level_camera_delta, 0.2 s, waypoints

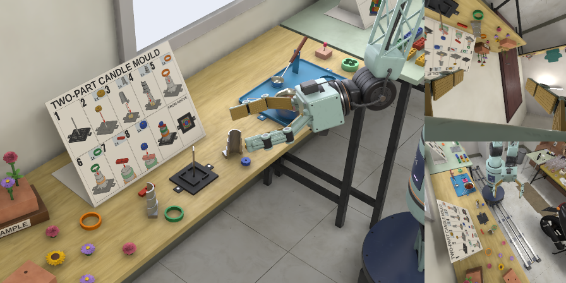R 63 946 1208, -95 21 -21, 16 -25 -96, 176. Camera 1253, 0 63 78, 100 0 0

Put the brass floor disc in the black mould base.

R493503520492508495460
